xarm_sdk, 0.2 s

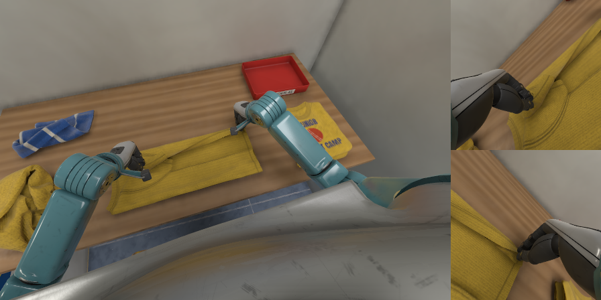R 476 -193 32, 0 0 -100, 100 0 0, 0, tips 15 38 126, 22 50 126, 5 48 125. L 411 157 62, 0 -1 -100, -100 6 0, 0, tips 15 -43 124, 23 -53 126, 5 -42 123. Base. Head -18 61. Camera 123 -20 565, 45 -15 -88, -31 -95 0
right.set_servo_cartesian([475.8, -193.2, 31.9, 179.9, 0.0, 89.8])
right.set_gripper_position(0)
right.move_thumb(15.3, 38.1, 125.5)
right.move_index(21.5, 50.1, 125.6)
right.move_middle(4.8, 48.5, 125.4)
left.set_servo_cartesian([411.3, 156.9, 61.7, 179.9, -0.4, -93.2])
left.set_gripper_position(0)
left.move_thumb(14.7, -42.8, 124.3)
left.move_index(22.7, -52.9, 126.5)
left.move_middle(4.9, -42.2, 122.8)
base.move(0.0, 0.0, 0.0)
head.move(-18.1, 61.4)

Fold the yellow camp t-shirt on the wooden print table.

right.set_servo_cartesian([472.3, -192.6, 28.9, 179.9, -0.1, 89.8])
right.move_thumb(20.0, 78.2, 104.2)
right.move_index(18.5, 25.4, 112.0)
right.move_middle(4.8, 36.5, 117.7)
left.set_servo_cartesian([396.9, 157.4, 45.1, 179.8, -0.4, -93.2])
left.move_thumb(19.9, -78.1, 104.1)
left.move_index(18.2, -24.0, 111.1)
left.move_middle(4.9, -35.8, 118.3)
base.move(0.0, 0.2, 0.0)
